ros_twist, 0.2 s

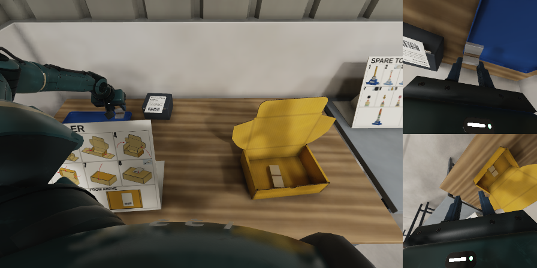R 414 -196 346, 25 12 -96, 2 99 13, 40. L 452 679 100, 37 27 -89, -61 79 -1, 35. Base. Head 32 48. Camera 96 42 643, 57 36 -74, 53 -85 0

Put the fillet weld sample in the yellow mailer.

right_twist: {linear: {x: 0.000, y: 0.000, z: 0.000}, angular: {x: 0.00, y: 0.00, z: 0.00}}
right_gripper: {position: 0.040}
left_twist: {linear: {x: 0.001, y: -0.002, z: 0.007}, angular: {x: 0.00, y: 0.00, z: 0.00}}
left_gripper: {position: 0.001}
cmd_vel: {linear: {x: 0.000, y: 0.000}, angular: {z: 0.00}}
head: {pan: 0.00, tilt: 0.00}
